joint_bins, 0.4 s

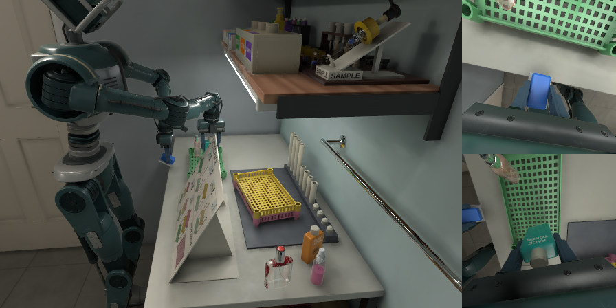R joints 71 -13 -89 53 75 -85 148, 454 127 134, -6 0 -100, 99 15 -5, 56. L joints 58 52 -103 129 -132 75 85, 262 178 62, 1 0 -100, -1 -100 0, 35. Torso joints 501. Base. Camera 417 -1056 670, 10 89 -44, 99 -11 0

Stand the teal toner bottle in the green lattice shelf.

124 126 123 123 119 136 126 116 128 128 128 128 128 128 128 0 128 128 128 128
